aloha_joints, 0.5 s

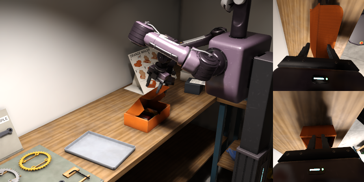R joints 87 28 -104 80 -59 15 42, 529 -55 962, -6 36 -93, -98 -21 -2, 20. L joints 116 27 -116 117 -70 -5 98, 470 96 1073, 33 6 -94, -93 -16 -33, 60. Torso joints 831. Base. Camera -602 1311 1770, 64 -65 -41, -71 -70 1
[2.020, 0.463, -2.019, 2.044, -1.225, -0.092, 1.707, 0.55, 1.513, 0.492, -1.821, 1.403, -1.027, 0.257, 0.732, 0.18, 0.831, 0.000, 0.000, 0.000]

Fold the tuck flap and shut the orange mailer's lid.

[2.019, 0.463, -2.021, 2.044, -1.224, -0.097, 1.708, 0.55, 1.500, 0.483, -1.812, 1.377, -1.030, 0.276, 0.753, 0.18, 0.831, 0.000, 0.000, 0.000]
